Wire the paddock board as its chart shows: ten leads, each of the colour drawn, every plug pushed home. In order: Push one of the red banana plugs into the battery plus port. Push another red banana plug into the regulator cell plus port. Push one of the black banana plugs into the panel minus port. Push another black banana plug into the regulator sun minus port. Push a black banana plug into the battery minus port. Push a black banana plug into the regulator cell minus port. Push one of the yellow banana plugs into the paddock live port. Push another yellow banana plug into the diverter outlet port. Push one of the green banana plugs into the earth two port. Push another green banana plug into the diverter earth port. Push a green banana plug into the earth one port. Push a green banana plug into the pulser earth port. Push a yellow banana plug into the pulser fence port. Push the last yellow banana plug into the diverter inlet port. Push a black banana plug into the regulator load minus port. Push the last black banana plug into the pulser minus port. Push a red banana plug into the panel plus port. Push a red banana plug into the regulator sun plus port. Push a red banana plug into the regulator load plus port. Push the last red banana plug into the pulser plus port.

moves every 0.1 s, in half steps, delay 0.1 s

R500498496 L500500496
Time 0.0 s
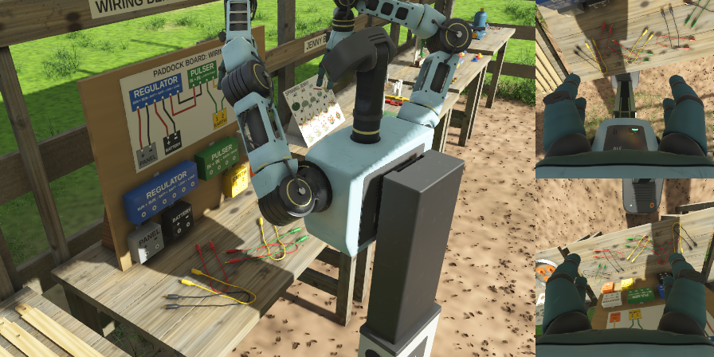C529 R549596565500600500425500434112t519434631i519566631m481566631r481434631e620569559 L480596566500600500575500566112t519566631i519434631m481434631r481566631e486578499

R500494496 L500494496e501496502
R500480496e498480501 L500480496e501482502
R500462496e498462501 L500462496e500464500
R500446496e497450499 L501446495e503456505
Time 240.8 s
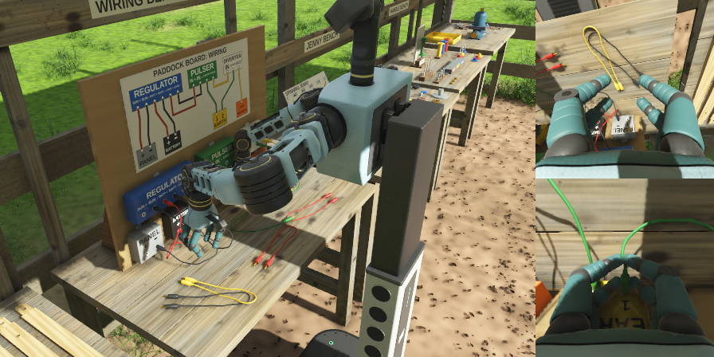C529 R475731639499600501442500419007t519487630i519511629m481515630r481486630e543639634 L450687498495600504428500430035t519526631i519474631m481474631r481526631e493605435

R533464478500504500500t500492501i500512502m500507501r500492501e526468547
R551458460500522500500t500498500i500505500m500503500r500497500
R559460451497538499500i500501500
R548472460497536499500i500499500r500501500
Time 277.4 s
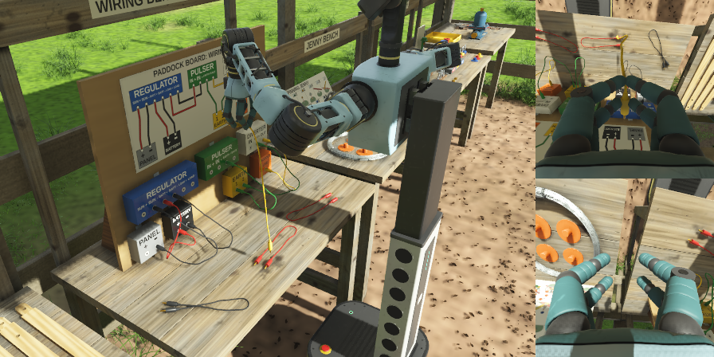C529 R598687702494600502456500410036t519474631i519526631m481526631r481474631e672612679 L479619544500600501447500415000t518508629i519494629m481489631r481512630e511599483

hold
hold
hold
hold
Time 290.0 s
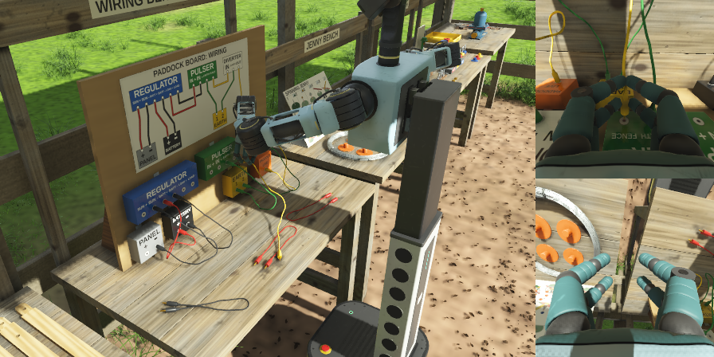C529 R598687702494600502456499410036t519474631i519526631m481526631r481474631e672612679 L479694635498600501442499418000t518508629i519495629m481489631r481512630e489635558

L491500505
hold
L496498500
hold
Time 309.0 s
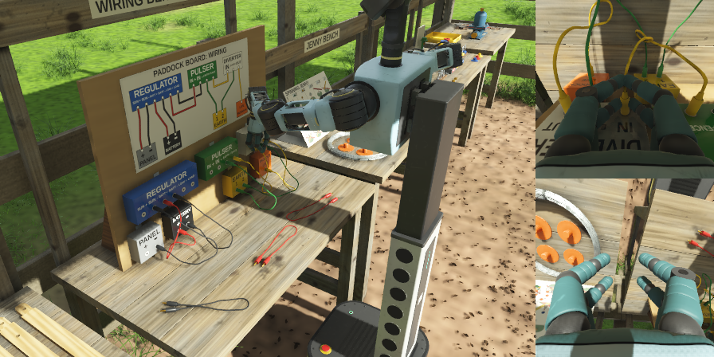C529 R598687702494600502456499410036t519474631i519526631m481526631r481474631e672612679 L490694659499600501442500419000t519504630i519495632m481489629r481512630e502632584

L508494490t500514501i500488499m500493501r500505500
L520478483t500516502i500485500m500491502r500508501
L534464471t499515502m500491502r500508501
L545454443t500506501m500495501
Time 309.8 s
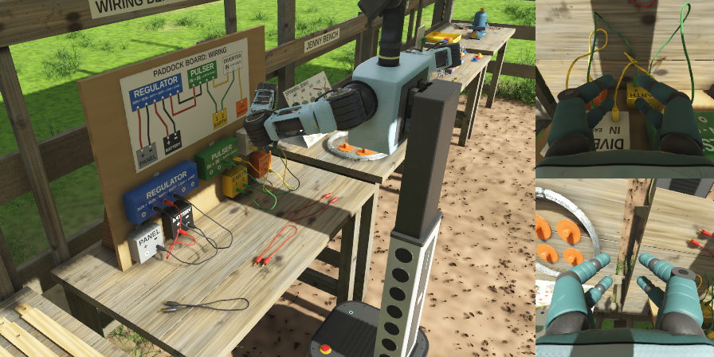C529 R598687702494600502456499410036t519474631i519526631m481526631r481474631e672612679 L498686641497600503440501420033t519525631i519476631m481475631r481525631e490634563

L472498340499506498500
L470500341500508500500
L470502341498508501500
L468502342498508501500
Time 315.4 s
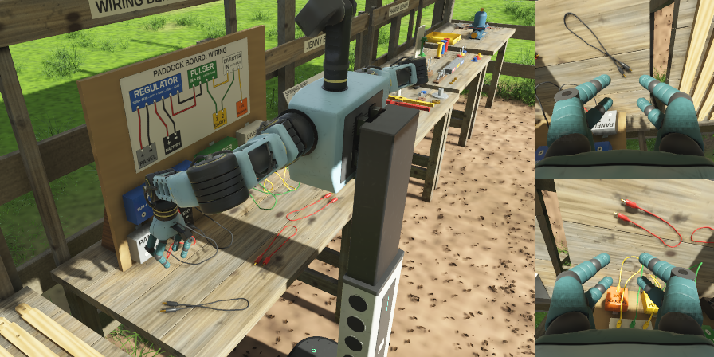C529 R549687651494600502457500410036t519474631i519526631m481526631r481474631e624612629 L431687488496600506429501430036t519526631i519474631m481474631r481526631e472599427

L501520506498494501500
L499542514497484499500
L498572527496470498500
L496594537496456498500
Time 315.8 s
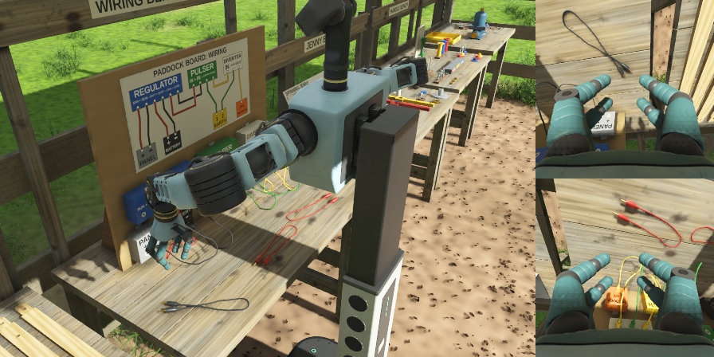C529 R550687651494600502457500410036t519474631i519526631m481526631r481474631e624612629 L431691489496600504432500426036t519526631i519474631m481474631r481526631e468603429

L496614544495442496500
L496622549497434495500
L496620544497438495500
L496610537498448497500
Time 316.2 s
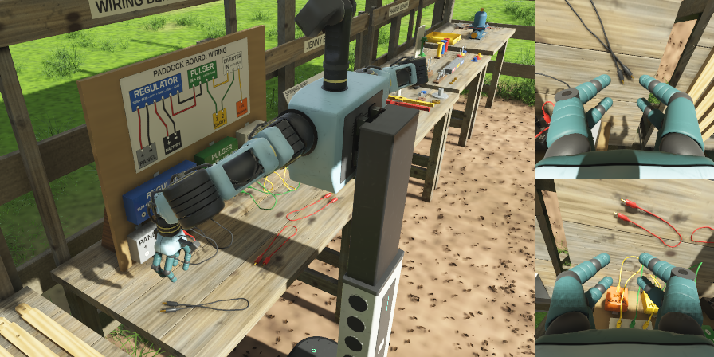C529 R549687651494600502457500410036t519474631i519526631m481526631r481474631e624612629 L430711497498600501461500408036t519526631i519474631m481474631r481526631e456617438

L498590524499464498500
L500570512500480500500
L502542503
hold
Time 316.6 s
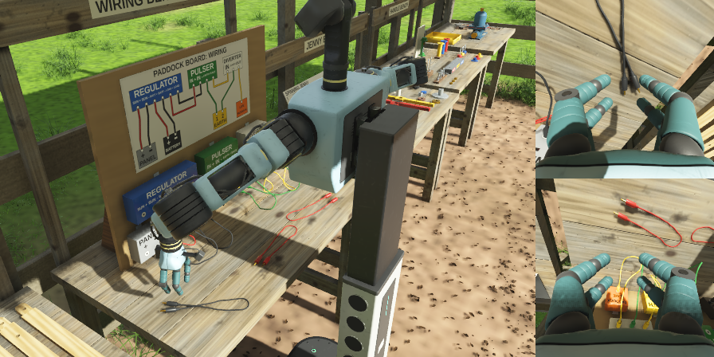C529 R549687651494600502457500410036t519474631i519526631m481526631r481474631e624612629 L429726501500600499480499402036t519526631i519474631m481474631r481526631e452625444

hold
hold
hold
L493514509499500491500
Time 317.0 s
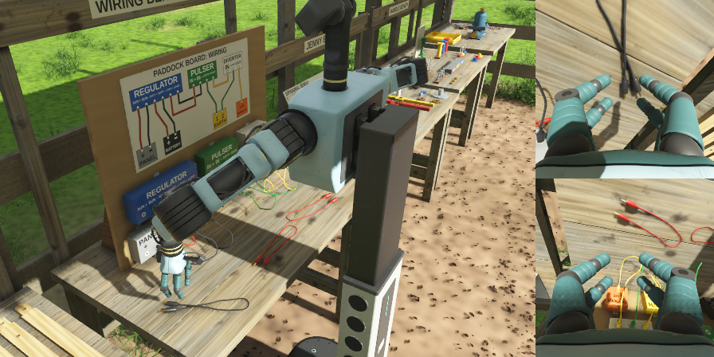C529 R549687651494600502457500410036t519474631i519526631m481526631r481474631e624612629 L429727501500600500480500402036t519526631i519474631m481474631r481526631e452626444

L488530519496500481500
L485548521495502475500
L487556517495502473500
L493554509498502480500e485538549
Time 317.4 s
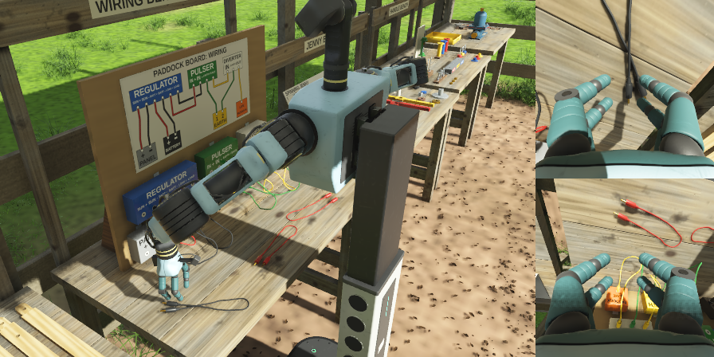C529 R549687651494600502457500410036t519474631i519526631m481526631r481474631e624612629 L427734504513599497479500402036t519526631i519474631m481474631r481526631e449633452

L499546503
L502530499499500498500
L502518496
L503506486
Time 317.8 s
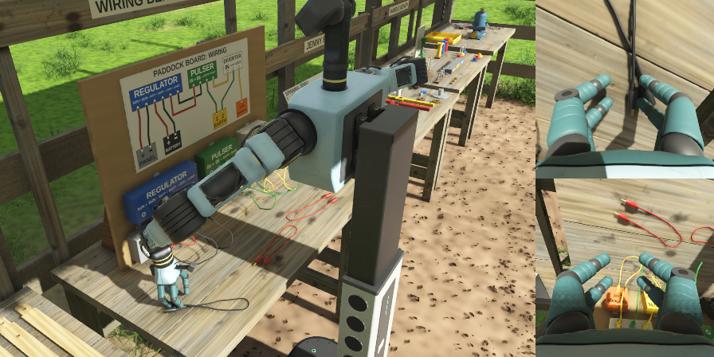C529 R549687651494600502457500410036t519474631i519526631m481526631r481474631e624612629 L427741504517598496479500402036t519526631i519474631m481474631r481526631e448637457

L506502478
L506500471
L508500470501500502500t500494500i500506500m500506500r500495500
L507500480501500506500
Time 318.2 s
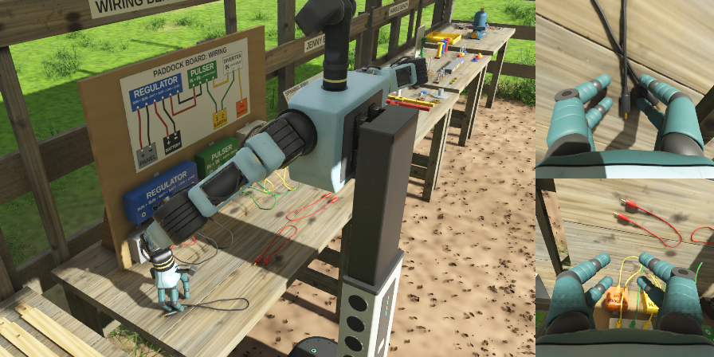C529 R549687651494600502457500410036t519474631i519526631m481526631r481474631e624612629 L428741500516599497479500402031t519523631i519476631m481477631r481524631e448635454

L507500491503500512500t500494500m500506500r500495500
L507498500503500517500t500496500i500505500m500504500r500495500
L508498505505500520500t500491497i500513496m500513496r500487496
L508498505505500520500t500498500i500502500m500502500r500497500
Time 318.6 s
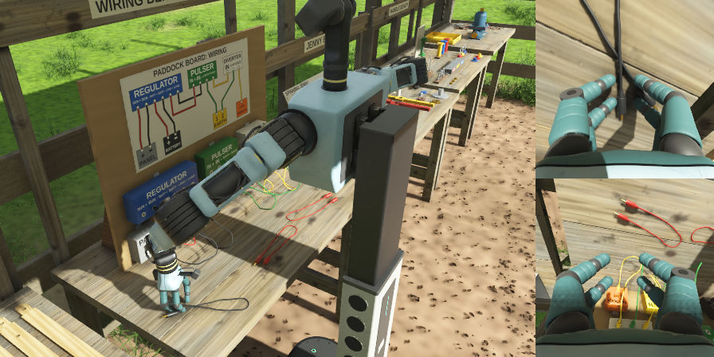C529 R549687651494600502457500410036t519474631i519526631m481526631r481474631e624612629 L429741500506600498479500402013t519515630i519486630m481486630r481515630e450634451

L508498505506500518500
L505500504504500511500
hold
hold
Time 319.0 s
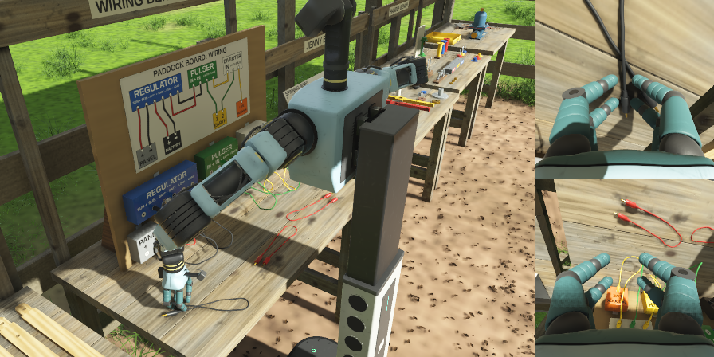C529 R549687651494600502457500410036t519474631i519526631m481526631r481474631e624612629 L429741500500600500479500402018t519517631i519483631m481483631r481517631e450633450

Lr500501500
L502498499
L502498499498500497500t500498499i500502499m500502499r500499499
L493496497493494476500t500499500i500501500m500501500r500499500
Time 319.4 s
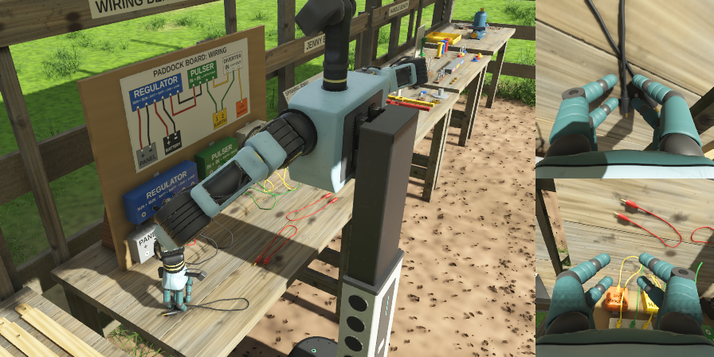C529 R549687651494600502457500410036t519474631i519526631m481526631r481474631e624612629 L429741500501600500479500402017t519516631i519483631m481484631r481517631e450633450

L488496500490490457500i500501500
L489498502492490458500
L496502505
L501506502
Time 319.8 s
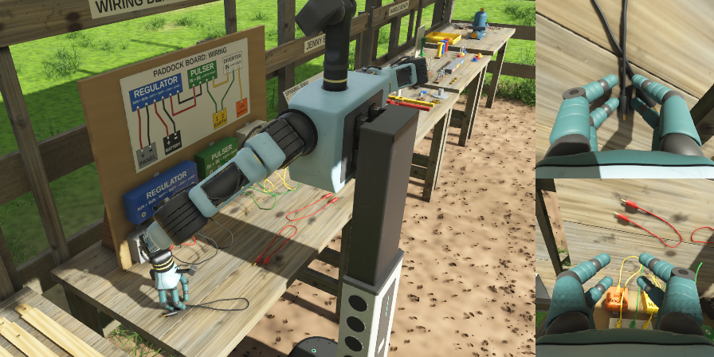C529 R549687651494600502457500410036t519474631i519526631m481526631r481474631e624612629 L428741501522598496484500401016t519516631i519484631m481485631r481516631e448636455

L502504499t500494500i500505500m500505500r500495500
L502506496
Lt500495500i500505500m500505500
L501508497t500499499i500501499m500502499r500499499
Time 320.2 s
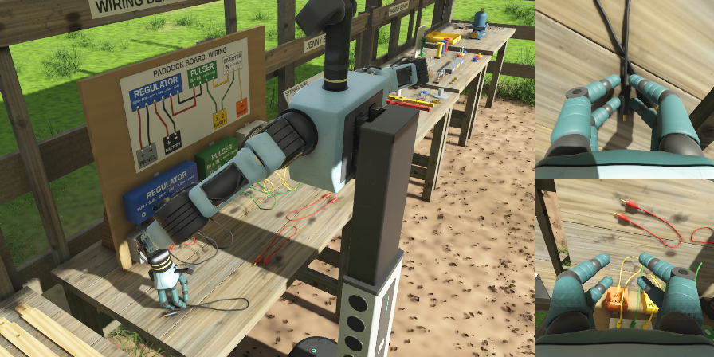C529 R550687651494600502457499410036t519474631i519526631m481526631r481474631e624612629 L428741501522598496484500401007t519511631i519488631m481486631r481514631e448637456

Lt500495498i500507497m500509497r500492497
L500510496t500489495i500516492m500518492r500482492
L501510495t500484492i500524487m500526486r500473486
Lt500487492i500520488m500526485r500473485
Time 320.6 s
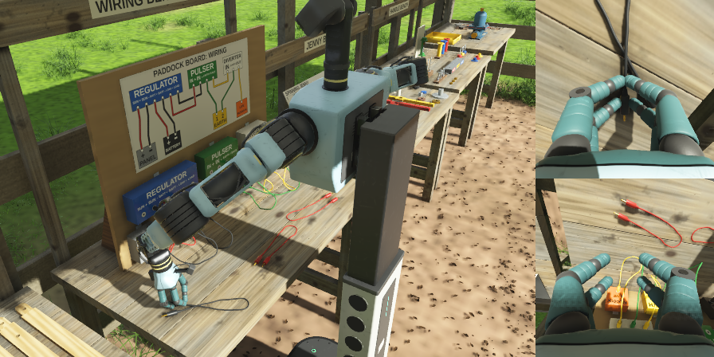C529 R550687651494600502457499410036t519474631i519526631m481526631r481474631e624612629 L428741501521598496484500401000t519506629i519495628m481488630r481512630e448637456

Lt500493496i500512494m500518491r500482491
Lt500501500i500501499m500509497r500491497
Lt500504501i500495501m500503499r500497499
Lt500504501
hold
L501504497t500494498i500509496m500514495r500486495
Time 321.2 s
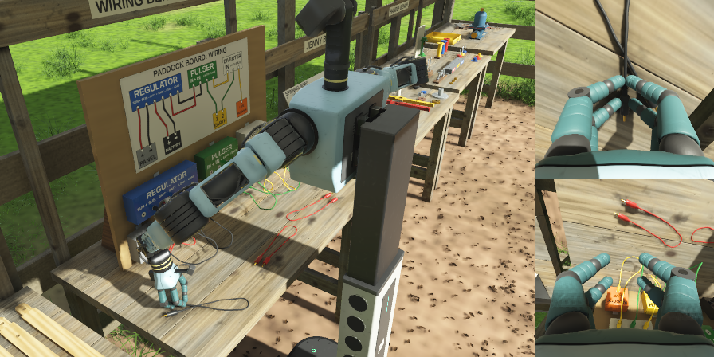C529 R550687651494600502457499410036t519474631i519526631m481526631r481474631e624612629 L428741501521598496484500401002t519509629i519491629m481488630r481512630e448637456

L497492499499502498500t500486493i500520489m500524488r500477488
L493486504499504498500t500485492i500521488m500526486r500474486
L488488512500508500500t500492496i500512494m500520490r500480490
L484496516500508500500t500499500i500502499m500510496r500489496
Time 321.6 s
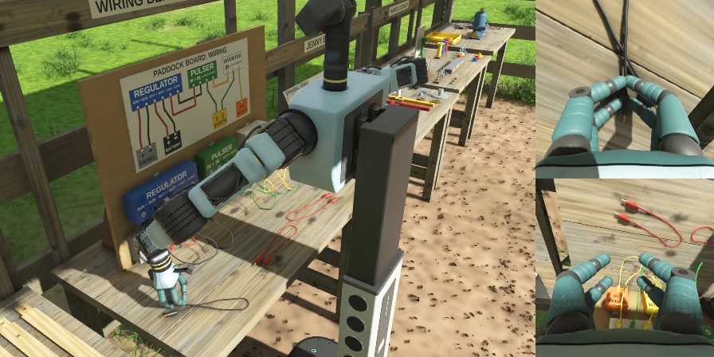C529 R549687651494600502457500410036t519474631i519526631m481526631r481474631e624612629 L427740501522597495483499401000t519506628i519495627m481489630r481512630e448637456

L485504518500508500500t500505502i500494502m500503499r500497499
L489506513500506500500i500494502m500502499r500497499
L494504506t500506502i500493503m500501500r500499500
Lt500508501i500492502m500497500r500502500
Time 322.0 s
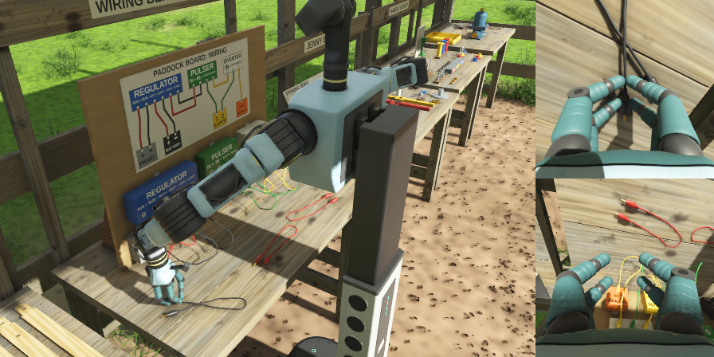C529 R549687651494600502457500410036t519474631i519526631m481526631r481474631e624612629 L424741504522597495478499402003t519510630i519490629m481487630r481513631e447638459

Lt500508501i500492502m500496501r500504501
Lm500496500
Lt500502500
L502500499501502506500i500499500m500499500r500501500
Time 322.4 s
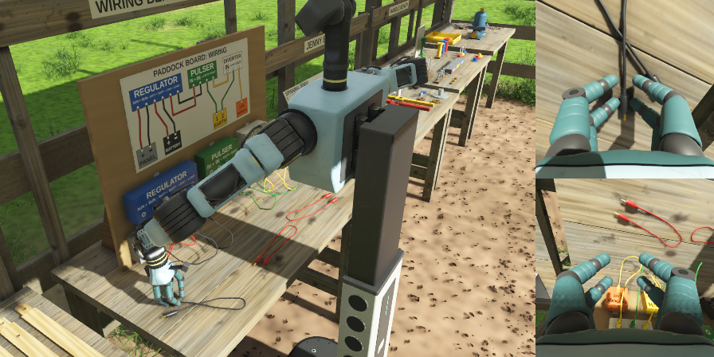C529 R549687651494600502457500410036t519474631i519526631m481526631r481474631e624612629 L424741504522597495478499402020t519518631i519482631m481483631r481517631e447638459

L505500497505502516500t500499500
L510500497506500526500i500501500
L512500497509500534500
L511498498508500533500
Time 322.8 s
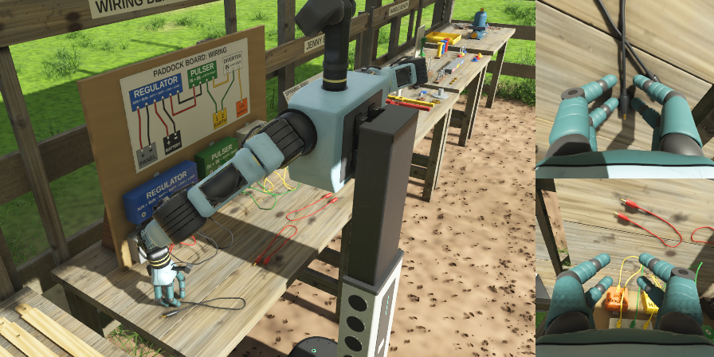C529 R549687651494600502457500410036t519474631i519526631m481526631r481474631e624612629 L425741504509600497478499403019t519517631i519483631m481483631r481517631e448636455

hold
L504500500503500510500
L502500499
hold
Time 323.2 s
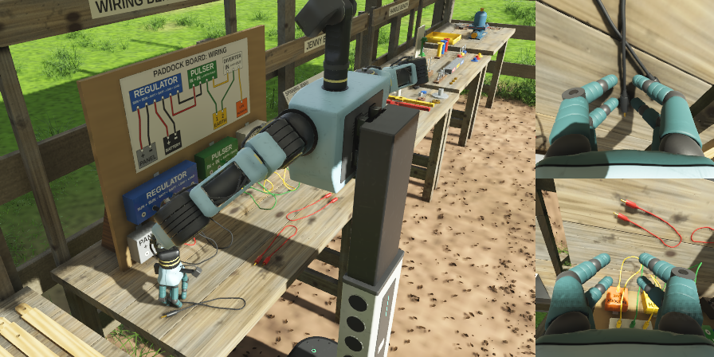C529 R549687651494600502457500410036t519474631i519526631m481526631r481474631e624612629 L425741504499600499478499403018t519517631i519483631m481483631r481517631e449635453

hold
L502502499502498499500t500498499i500503499m500503499r500496499
L501504497t500492497i500512496m500512496r500487495
L501506497t500496499i500506498m500506498r500493498
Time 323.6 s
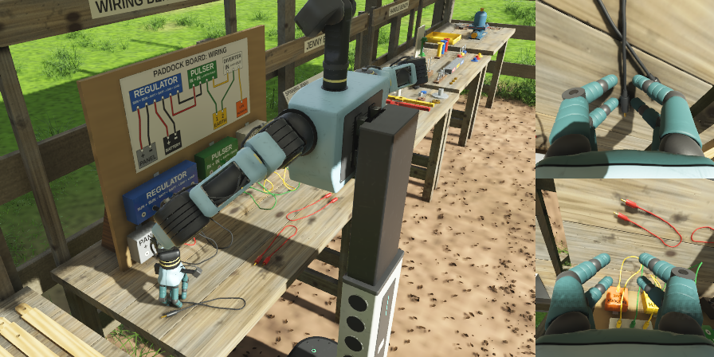C529 R549687651494600502457500410036t519474631i519526631m481526631r481474631e624612629 L425741504500600500478500402016t519516630i519484631m481484630r481515631e449635452

L502508499t500491497i500514494m500514494r500486494
L502508499t500503502i500494502m500496502r500505502
L502510499t500500502i500498503m500495502r500505502
Lt500500502i500497504r500504502
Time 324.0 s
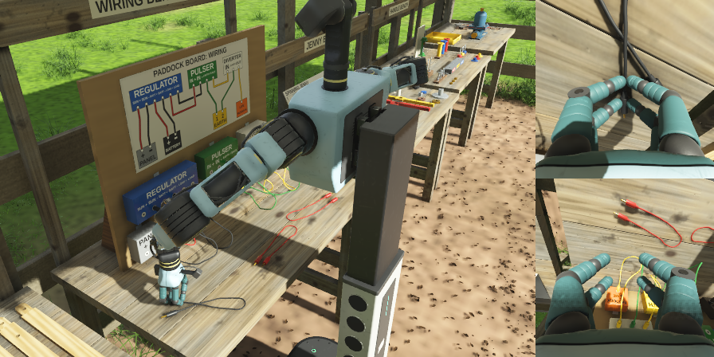C529 R550687651494600502457499410036t519474631i519526631m481526631r481474631e623612629 L425742504499600500478500402006t519512630i519490629m481487630r481514630e449635453

L501508497t500501501i500497502m500499501
Lt500496498i500506497m500510497r500491497
L501508497t500494498i500509496m500513496r500488496
Lt500493497i500510495m500513495r500487495
